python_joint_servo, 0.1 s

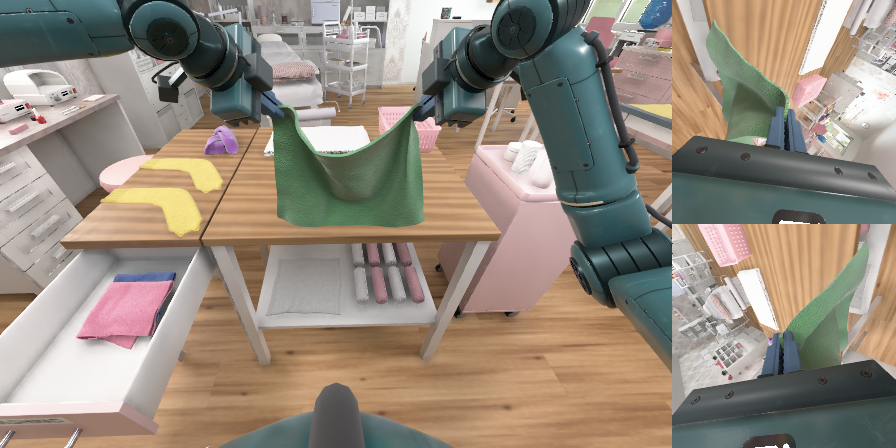R joints 70 24 -30 101 44 -100 -54, 588 -145 1132, 72 22 -66, -67 -1 -74, 3. L joints 123 40 -105 101 83 -51 -30, 583 103 1137, 70 -33 -64, 68 1 74, 3. Torso joints 342. Base. Head 0 40. Camera 114 0 1280, 77 0 -64, 0 -100 0
right.servo_j([1.223, 0.414, -0.529, 1.766, 0.759, -1.750, -0.942])
right.gripper.move(0.003)
left.servo_j([2.142, 0.701, -1.832, 1.754, 1.457, -0.897, -0.518])
left.gripper.move(0.003)
torso.move(0.342)
base.move(0.000, 0.000, 0.000)
head.move(0.002, 0.700)

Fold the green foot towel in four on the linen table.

right.servo_j([1.209, 0.421, -0.520, 1.767, 0.772, -1.751, -0.941])
right.gripper.move(0.000)
left.servo_j([2.135, 0.720, -1.835, 1.764, 1.459, -0.894, -0.528])
left.gripper.move(0.001)
